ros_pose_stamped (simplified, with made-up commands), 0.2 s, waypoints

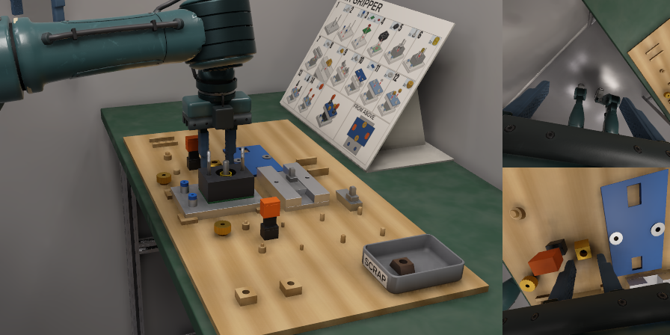R 535 -224 30, 0 0 -100, 82 -58 0, 34. L 490 169 255, 0 0 -100, 0 -100 0, 110. Base. Camera -305 -877 484, 75 52 -40, 57 -82 1
right_pose: {position: {x: 0.5353, y: -0.2239, z: 0.0304}, orientation: {x: 0.888, y: 0.460, z: 0.000, w: 0.000}}
right_gripper: {position: 0.0340}
left_pose: {position: {x: 0.4896, y: 0.1692, z: 0.2546}, orientation: {x: 1.000, y: 0.001, z: 0.000, w: 0.000}}
left_gripper: {position: 0.1100}
base: {forward: 0.0000, left: 0.0000, turn_left: 0.000}

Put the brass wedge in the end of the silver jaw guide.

right_pose: {position: {x: 0.5353, y: -0.2241, z: 0.0240}, orientation: {x: 0.888, y: 0.459, z: 0.000, w: 0.000}}
left_pose: {position: {x: 0.4895, y: 0.1692, z: 0.2547}, orientation: {x: 1.000, y: 0.001, z: 0.000, w: 0.000}}
base: {forward: -0.0001, left: 0.0000, turn_left: 0.000}
